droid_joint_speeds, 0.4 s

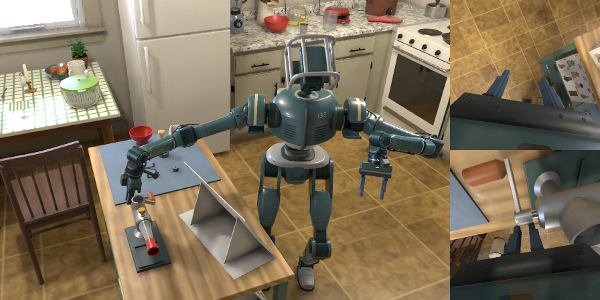R joints 53 68 -26 54 -129 92 -143, 442 -704 132, 11 -25 -96, 90 44 -1, 17. L joints 76 62 -58 127 -104 95 51, 438 235 221, 42 -7 -90, -15 -99 0, 62. Torso joints 356. Base. Camera 1768 -190 1248, -84 -8 -54, -9 100 0

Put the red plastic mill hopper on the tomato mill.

[0.13, 0.07, -0.01, 0.16, 0.01, 0.21, 0.05, 0.85, 0.00, 0.00, 0.00, 0.00, 0.00, 0.00, 0.00, 0.43, 0.000, 0.000, 0.000, 0.000]
